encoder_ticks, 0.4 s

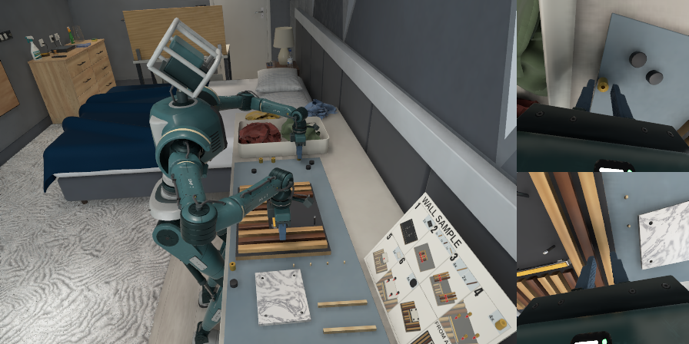R joints 77 80 -85 127 83 -85 -131, 342 -324 100, 1 0 -100, -2 -100 0, 26. L joints 66 52 -74 91 -105 87 37, 490 295 44, 0 0 -100, -2 -100 0, 30. Torso joints 378. Base. Camera 264 -1155 858, 1 85 -53, 100 -5 -5
2925,2955,1076,3493,2991,1086,552,26,2800,2637,1202,3081,858,3038,2463,30,378,0,0,2048

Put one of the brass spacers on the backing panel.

2946,2971,1100,3540,3023,1050,579,26,2787,2633,1197,3072,849,3021,2461,30,378,0,0,2048
